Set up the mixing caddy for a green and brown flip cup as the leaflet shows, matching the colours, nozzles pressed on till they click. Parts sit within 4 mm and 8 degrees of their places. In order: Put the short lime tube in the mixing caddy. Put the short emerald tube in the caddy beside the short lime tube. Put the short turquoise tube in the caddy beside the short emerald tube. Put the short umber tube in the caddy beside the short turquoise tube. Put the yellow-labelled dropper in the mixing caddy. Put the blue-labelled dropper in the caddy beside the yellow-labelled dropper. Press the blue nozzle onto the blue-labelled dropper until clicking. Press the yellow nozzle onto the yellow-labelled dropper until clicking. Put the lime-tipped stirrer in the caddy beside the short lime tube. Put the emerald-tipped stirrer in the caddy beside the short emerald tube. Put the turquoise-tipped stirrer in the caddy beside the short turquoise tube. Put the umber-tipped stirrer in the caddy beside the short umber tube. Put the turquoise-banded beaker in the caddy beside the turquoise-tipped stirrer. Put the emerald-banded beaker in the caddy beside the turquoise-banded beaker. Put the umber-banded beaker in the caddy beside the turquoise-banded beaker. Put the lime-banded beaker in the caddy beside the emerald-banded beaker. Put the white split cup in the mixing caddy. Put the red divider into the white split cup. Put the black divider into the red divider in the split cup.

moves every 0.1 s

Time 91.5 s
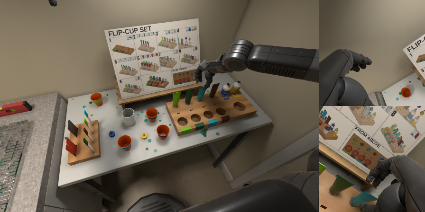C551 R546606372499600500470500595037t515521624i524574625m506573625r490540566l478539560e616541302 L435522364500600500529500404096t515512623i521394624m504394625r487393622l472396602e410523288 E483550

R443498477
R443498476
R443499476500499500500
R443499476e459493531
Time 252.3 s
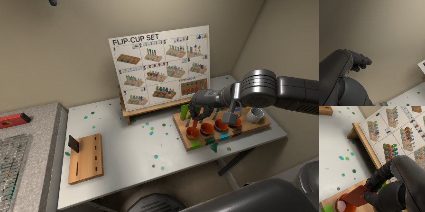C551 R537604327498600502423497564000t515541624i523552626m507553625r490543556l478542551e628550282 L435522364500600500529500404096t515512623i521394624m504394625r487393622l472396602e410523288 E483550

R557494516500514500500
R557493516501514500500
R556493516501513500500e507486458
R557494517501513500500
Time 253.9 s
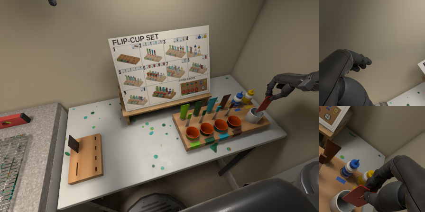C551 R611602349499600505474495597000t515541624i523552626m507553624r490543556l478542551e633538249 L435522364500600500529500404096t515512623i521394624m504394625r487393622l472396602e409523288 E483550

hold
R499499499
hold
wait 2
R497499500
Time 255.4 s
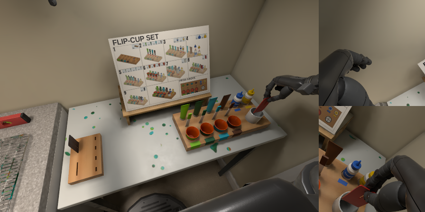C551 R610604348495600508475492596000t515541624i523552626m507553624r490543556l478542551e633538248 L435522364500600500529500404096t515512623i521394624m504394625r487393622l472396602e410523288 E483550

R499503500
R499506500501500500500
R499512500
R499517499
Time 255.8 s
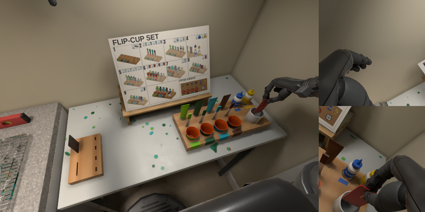C551 R610607349495600508475491596000t515541624i523552626m507553624r490543556l478542551e633538249 L435522364500600500529500404096t515512623i521394624m504394625r487393622l472396602e410523288 E483550

R499520499
R499520499
R499520499
R499520499
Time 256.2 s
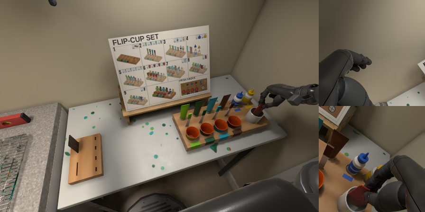C551 R610615349495600508475491596000t515541624i523552626m507553624r490543556l478542551e633539251 L435522364500600500529500404096t515512623i521394624m504394625r487393622l472396602e410523288 E483550

R499520499
R499519499
R499515499
R499508500
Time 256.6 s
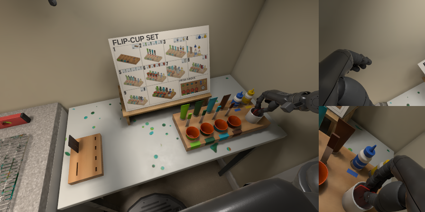C551 R610623348495600508475491596000t515541624i523552626m507553624r490543556l478542551e633540255 L435522364500600500529500404096t515512623i521394624m504394625r487393622l472396602e409523288 E483550

R499503500
hold
R499499499
hold
hold
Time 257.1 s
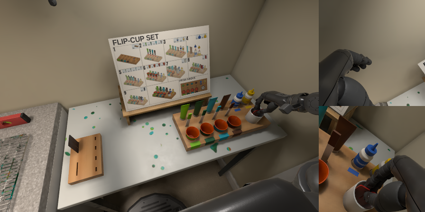C551 R610624349495600508475491596000t515541624i523552626m507553624r490543556l478542551e633540255 L435522364500600500529500404096t515512623i521394624m504394625r487393622l472396602e410523288 E483550

Rt502509497i500495498m499496498
Rt500499500i500499500m500499500
Ri500501500m500501500
Rt500499500i499502500m500502500
Rt500499500i500503500m500503500
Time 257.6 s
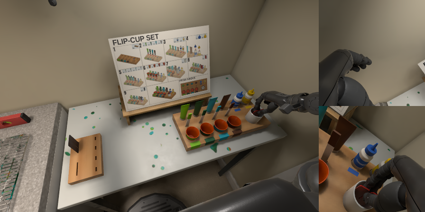C551 R610624349495600508475491596000t515539624i523553626m507554625r490543556l478542551e633540255 L435522364500600500529500404096t515512623i521394624m504394625r487393622l472396602e410523288 E483550

Rt500498500i500503500m500503500
Rt500495500i500506500m500504500r500498504l500499503
Rt500496500r500499503
Rm500503501r500498506l501498506
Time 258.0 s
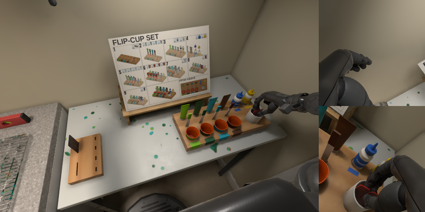C551 R610624348495600508475491596009t515535624i523560626m507559625r490542559l478541553e633540255 L435522364500600500529500404096t515512623i521394624m504394625r487393622l472396602e410523288 E483550

Rt500499500r500500504
R499493499r500500504l500500503
R499484499r500500502l500500502
R499471500r500500502l500500502
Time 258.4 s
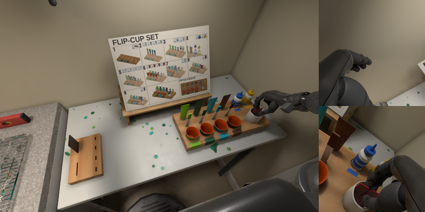C551 R610622348495600508475491596011t515534624i523561626m507560626r490541564l478540558e633539254 L435522364500600500529500404096t515512623i521394624m504394625r487393622l472396602e409523288 E483550

R498461499e500499484
R498459499r500499501
R499465499r500499501
R499477500
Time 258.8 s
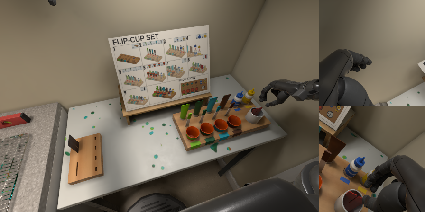C551 R610607348495600509475491596011t515534624i523561626m507560626r490541565l478540559e633538249 L435522364500600500529500404096t515512623i521394624m504394625r487393622l472396602e410523288 E483550

R499489500
Rr500500501
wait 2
Rt500499500m499500500
Rt500495501i501506501m499497497
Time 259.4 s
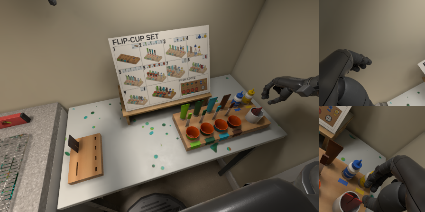C551 R610605348495600508475491596012t515534624i523561626m507560626r490540566l478540559e633538248 L435522364500600500529500404096t515512623i521394624m504394625r487393622l472396602e410523288 E483550

Rt499481503i499521503m498486485
Rt500469502i497534501m499482467
Rt500465498i493534496m501490460
Rt500473496i493523495m501499468
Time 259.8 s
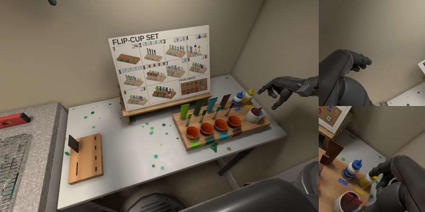C551 R610605348495600508475491596050t515503627i520595627m505542591r490540566l478540559e633538248 L435522364500600500529500404096t515512623i521394624m504394625r487393622l472396602e410523288 E483550

Rt500484496m501501483
hold
hold
hold
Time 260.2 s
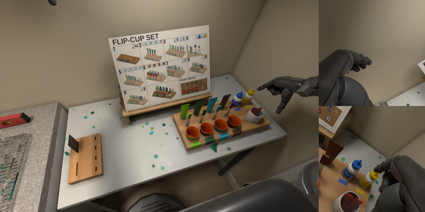C551 R610605348495600508475491596071t515488623i516604624m506543574r490540566l478540559e633538248 L435522364500600500529500404096t515512623i521394624m504394625r487393622l472396602e410523288 E483550

hold
R495491499500498500500t500511502i499494501
R488484497500496500500t500517502i499489501
R472484494500492500500t500516501i500488500
R456493491499490500500t500511500
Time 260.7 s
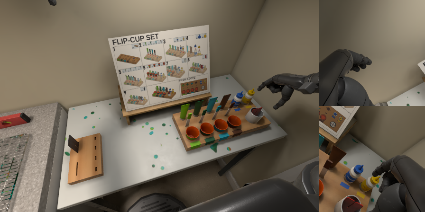C551 R606601348495600508470491595049t515503625i515592626m506543574r490540566l478540559e633538247 L435522364500600500529500404096t515512623i521394624m504394625r487393622l472396602e410523288 E483550

R445499490500488500500t500511500i500492500
R442502489500488500500t500514500i500488500
R440503488500488500500t500512500i500488500
R441503488499488500500t500509500i500489500e501508520
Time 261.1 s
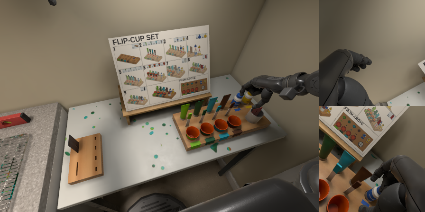C551 R584602344494600507455491589028t515518625i515579625m506543574r490540566l478540559e633538252 L435522364500600500529500404096t515512623i521394624m504394625r487393622l472396602e410523288 E483550

R441503488500488500500t500508500i500488500e500511524
R440503488500487500500t500509500i500488500
R440504488500487500500t500501499i500497499
R440503488500487500500t501508498i501491498m500500499r500500498l501500499
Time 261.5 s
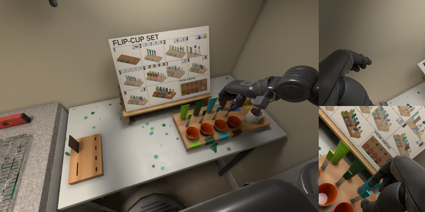C551 R561604339493600505441492580013t515527624i515567625m506543574r490540566l478540559e633543263 L435523364500600500529500404096t515512623i521394624m504394625r487393622l472396602e410523288 E483550

R441503488500488500500t500504500i500496500m500501500r500499500l501499500
R441503488500488500500t500504499i500496499r500500499
R441502488500488500500t501511497i501490497m500500497r500500498l500500498
R441503488500488500500t500499500i500501500m500500501r500500501l500500501
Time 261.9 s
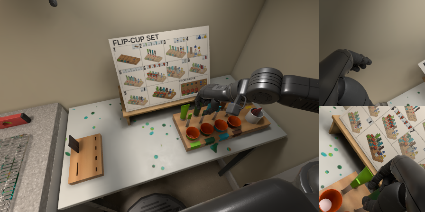C551 R539605335493600504428492569003t515533623i516559623m507544573r490540565l479539558e628549280 L435523364500600500529500404096t515512623i521394624m504394625r487393622l472396602e410523288 E483550

R441503488500488500500t500503500i500497500m499500500r500501500l500501500
R441503487500487499500t499495502i499506502m500500502r500500501l500500502
R441502487500487499500t500502500i500499500l501500500e464519551
R441502487500488500500t500496501i500504501m500500501r500500501l500500501
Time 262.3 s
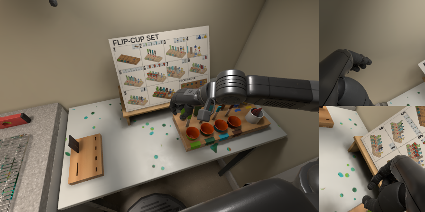C551 R516607330493600503417493556004t515533624i516561625m507543574r490540566l479539559e616558301 L435523364500600500529500404096t515512623i521394624m504394625r487393622l472396602e410523288 E483550

R442503488501488500500t500497501i500502501
R441503487501488500500
R441503487500487500500
R441502487500488500500e445511533
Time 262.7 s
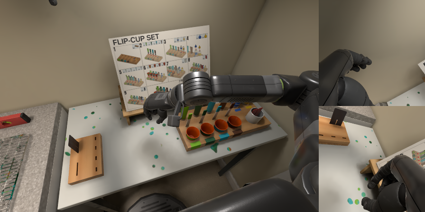C551 R493608326493600502409493542008t515530625i516563625m506544574r490540566l479539560e597564317 L435522364500600500529500404096t515512623i521394624m504394625r487393622l472396602e410523288 E483550

R441502488500488500500e443508529
R441502488501488500500e442507524
R442503488501488500500e442507519
R442503487501487500500e443504515
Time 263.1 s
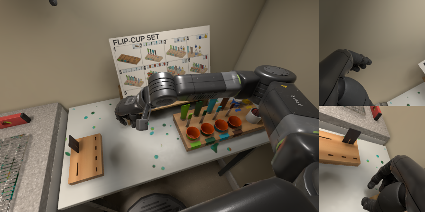C551 R471610322494600501404494526008t515530625i516563625m506544574r490540566l479539560e575567327 L436522364500600500529500404096t515512623i521394624m504394625r487393622l472396602e410523288 E483550

R442503487500488500500
R441502487500488501500
R442503488500488501500
R443503488501488501500
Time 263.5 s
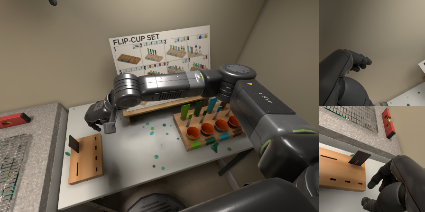C551 R448611317494600499401494510008t515530625i516563625m506544574r490540566l479539560e552568330 L436522364500600500529500404096t515512623i521394624m504394625r487393622l472396602e411523288 E483550

R442503488501488500500
R443503488501488500500
R445503489500488501500e445497487
R451504490500489501500
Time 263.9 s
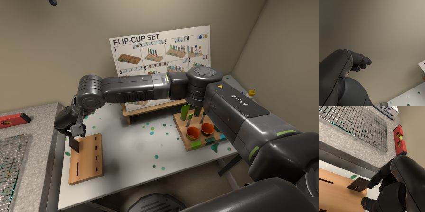C551 R426613313495600499400495493008t515530625i516563625m506544574r490540566l479539560e530568327 L436522364500600500529500404096t515512623i521394624m504394625r487393622l472396602e411523288 E483550

R465508493501492501500
R482512496501495501500
R495510499500497501500
hold
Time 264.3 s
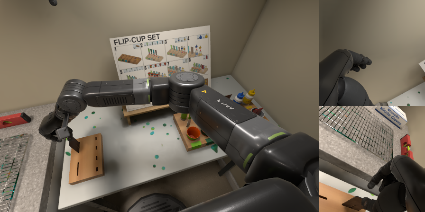C551 R416617311495600499401495484008t515530625i516563625m506544574r490540566l479539560e520570322 L436522364500600500529500404096t515512623i521394624m504394625r487393622l472396602e411523288 E483550

hold
hold
hold
hold
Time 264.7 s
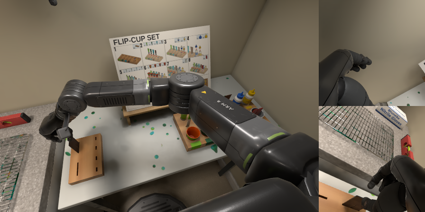C551 R416617311494600498402494484008t515530625i516563625m506544574r490540566l479539560e520570322 L436522364500600500529500404096t515512623i521394624m504394625r487393622l472396602e411523288 E483550

hold
R503499499
hold
hold
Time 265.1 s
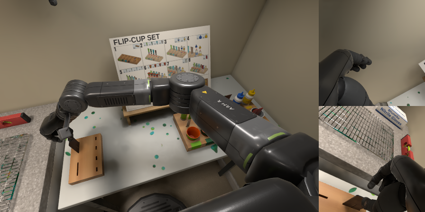C551 R416617311494600498401494484008t515530625i516563625m506544574r490540566l479539560e520570322 L436522364500600500529500404096t515512623i521394624m504394625r487393622l472396602e411523288 E483550

hold
R502507499501500500500
R502516499
R502521499
R502518500
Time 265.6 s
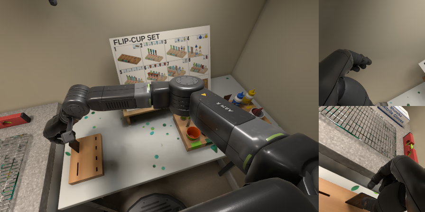C551 R416622311494600499401494484008t515530625i516563625m506544574r490540566l479539560e520573322 L436522364500600500529500404096t515512623i521394624m504394625r487393622l472396602e411523288 E483550

R502511500
hold
hold
Rt500504500i500497500
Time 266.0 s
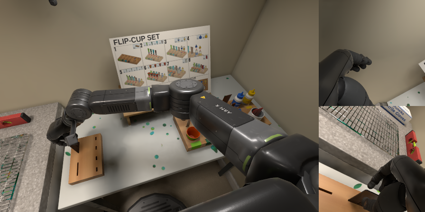C551 R416626311494600499401494484008t515530625i516563625m506544574r490540566l479539560e520574321 L436522364500600500529500404096t515512623i521394624m504394625r487393622l472396602e411523288 E483550

Rt500506500i500495500
Rt500506500i500495500
Rt500505500i500494500
R501499499t500505500i501495500
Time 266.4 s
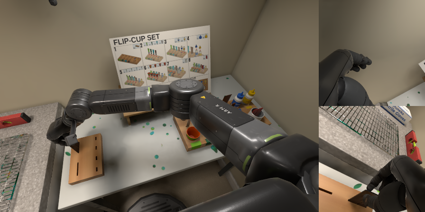C551 R416625311494600499401494484000t515537625i516557626m506544574r490540566l479539560e520574321 L436522364500600500529500404096t515512623i521394624m504394625r487393622l472396602e411523288 E483550

Rt500505500i501494500
Rt500505500i501495500
Rt501504498i501494498r500500499l500500499
R501497499t501508496i501491496m500500497r500500497l500500497
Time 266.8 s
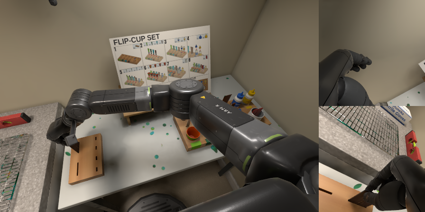C551 R416625311494600499401494484000t515540625i517553626m506544574r490540566l479539560e520574321 L436522364500600500529500404096t515512623i521394624m504394625r487393622l472396602e411523288 E483550

R501490499t501512495i502488495l501500497
R501481499500501500500i502490496m500500497r500500497
R501472500500504500500m500500497r500500497l501501498
R501466500500508500500m500500497r500500497l500500498
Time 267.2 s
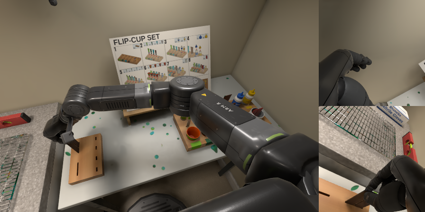C551 R416620311494600499401494486000t515541624i517552625m506544570r490540562l479540556e520572322 L436522364500600500529500404096t515512623i521394624m504394625r487393622l472396602e411523288 E483550

R501457499500513500500m500500497r500500497l500500498e501471508
R502449499500518500500i501489496m500500497r500500497l500500498e500456510
R504445500500520500500e501452509
R509447501500521500500m500500497r500501497l500501498e502459506
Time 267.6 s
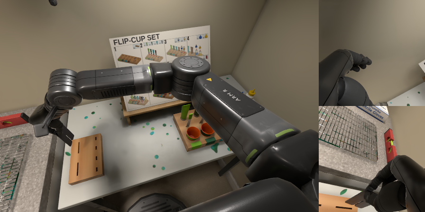C551 R417602311494600501400494507000t515541624i516553625m506544567r490540559l479540554e521557325 L436522364500600500529500404096t515512623i521394624m504394625r487393622l472396602e411523288 E483550

R520452503500521500500
R533460505500521500500
R545474508500522500500m500501498r499501499l500501499
R551486510500522500500
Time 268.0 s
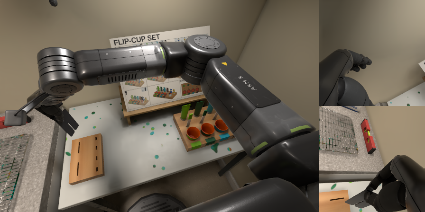C551 R427586313494600502407494535000t515541624i516553625m506544564r490541557l478541552e528547329 L436523364500600500529500404096t515512623i521394624m504394625r487393622l472396602e411523288 E483550

R554495511500521500500
R555498511500521500500e540495508
R555500510500521500500e537495505
R555500510500522499500e537496504
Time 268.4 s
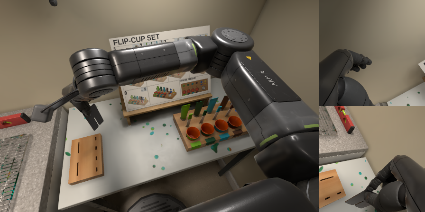C551 R448585318494600504421492560000t515541624i516553625m506545563r490542556l478542551e544545332 L436523364500600500529500404096t515512623i521394624m504394625r487393622l472396602e411523288 E483550

R554500510500521499500e536498502
R555500511500521499500e536498500
R555500511500521499500e538498499
R554501510500522499500e536500498
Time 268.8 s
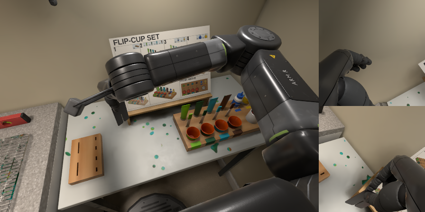C551 R469585322495600506441492580000t515541624i516553625m506545563r490542556l478542551e558544332 L436522364500600500529500404096t515512623i521394624m504394625r487393622l472396602e411523288 E483550

R554500510500522499500e536499496
R554500510500521499500e538499494
R554499510500521499500e538499492
R554500510500521499500e538500490
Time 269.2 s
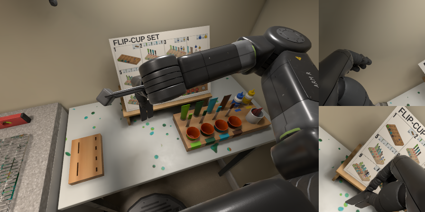C551 R490585327496600508466492594000t515541624i516553625m506545563r490542556l478542551e573544330 L435523364500600500529500404096t515512623i521394624m504394625r487393622l472396602e410523288 E483550

R553500510500522499500e538501489
R553500511500521499500e538494485
R553500511500522499500e539490482
R553500510500521499500e541493480
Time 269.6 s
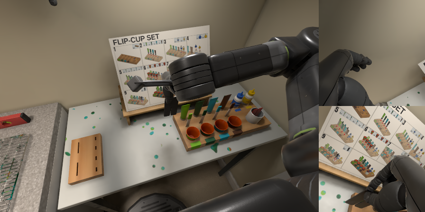C551 R511585331499600509495491599000t515541624i516553625m506545563r490542556l478542551e588542324 L435522364500600500529500404096t515512623i521394624m504394625r487393622l472396602e410523288 E483550

R553500509499521499500e539500478
R553499510500521499500e537503476
R553499511500522499500t502510497r500501499l500500499e536503474
R553499511500522499500e536502472
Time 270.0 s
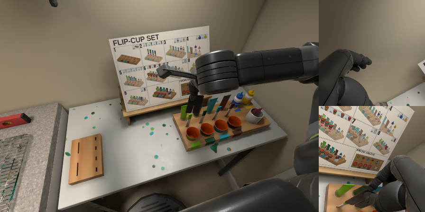C551 R532585335502600508523491597000t515540624i516552625m506545563r490542556l478542551e603543315 L435523364500600500529500404096t515512623i521394624m504394625r487393622l472396602e410523288 E483550

R552499510500521499500
R552498510501521499500
R552499510501521499500
R553499511501522500500
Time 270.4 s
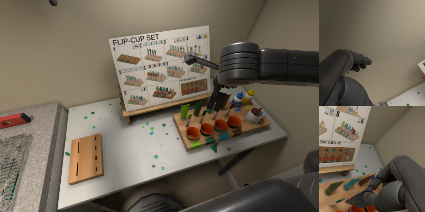C551 R552585340504600508550491586000t515540624i516552625m506545563r490543555l478542551e615544303 L435522364500600500529500404096t515512623i521394624m504394625r487393622l472396602e410523288 E483550

R553499510500522500500
R553499510500522499500
R552499510500521499500
R551499511501521499500
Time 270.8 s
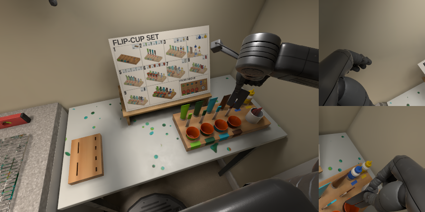C551 R573585344506600506573491568000t515540624i516552625m506545563r490543555l478542551e623546291 L435522364500600500529500404096t515512623i521394624m504394625r487393622l472396602e410523288 E483550

R552498510501521499500
R553498510501521499500
R552499510500521499500
R551502510500522499500
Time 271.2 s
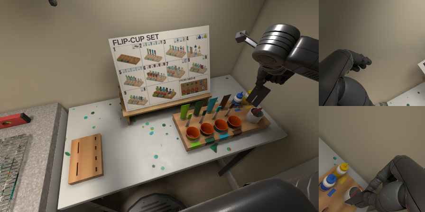C551 R594585349508600504589491545000t515540624i516552625m506545563r490543555l478542551e627547284 L435523364500600500529500404096t515512623i521394624m504394625r487393622l472396602e410523288 E483550

R545512509500521499500
R538522507501520499500
R523526504501516499500
R510523502501512499500
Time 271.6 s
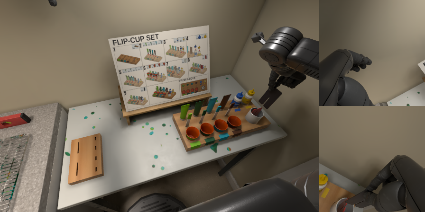C551 R610593352509600502598490520000t515540624i516552625m506545563r490543555l478542551e627548283 L435523364500600500529500404096t515512623i521394624m504394625r487393622l472396602e410523288 E483550

R501513500
hold
R499499498
hold
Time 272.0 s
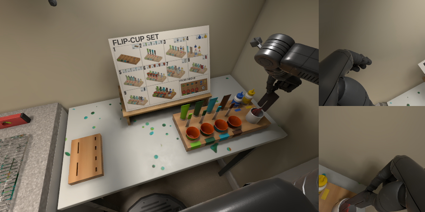C551 R610597352510599502598490515000t515540624i516552625m506545563r490543555l478542551e627548284 L435523364500600500529500404096t515512623i521394624m504394625r487393622l472396602e410523288 E483550

hold
hold
hold
R497498499
hold
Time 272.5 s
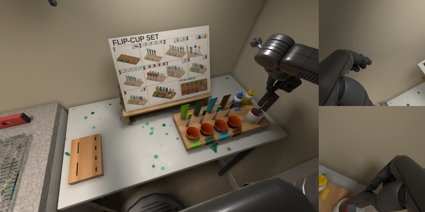C551 R610597352510599502598490515000t515540624i516552625m506545563r490543555l478542551e627548284 L435523364500600500529500404096t515512623i521394624m504394625r487393622l472396602e410523288 E483550

hold
hold
R499500500
R499501501
R499502502
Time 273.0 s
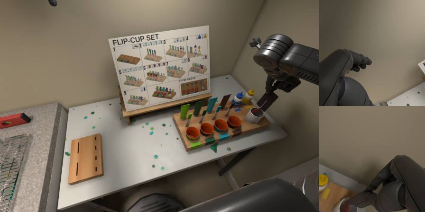C551 R610597353510599502598490515000t515540624i516552625m506545563r490543555l478542551e627548285 L435522364500600500529500404096t515512623i521394624m504394625r487393622l472396602e410523288 E483550

R499502502
R499503501
R499503499
R499504498
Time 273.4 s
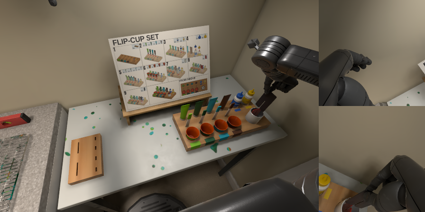C551 R609599353510599502598490515000t515540624i516552625m506545563r490543555l478542551e626549285 L435523364500600500529500404096t515512623i521394624m504394625r487393622l472396602e410523288 E483550

R499505498
R500505498
R500505498
R500504497
